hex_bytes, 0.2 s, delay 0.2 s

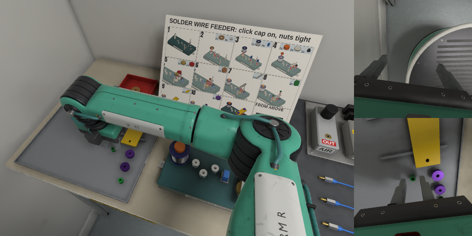R -211 536 304, 0 100 0, 95 0 -32, 30. L -439 1002 21, 4 99 15, 91 2 -41, 110. Camera 1434, -3 80 60, 100 3 0

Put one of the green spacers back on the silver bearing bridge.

7F87FC851800800800BAB800800800800800800000
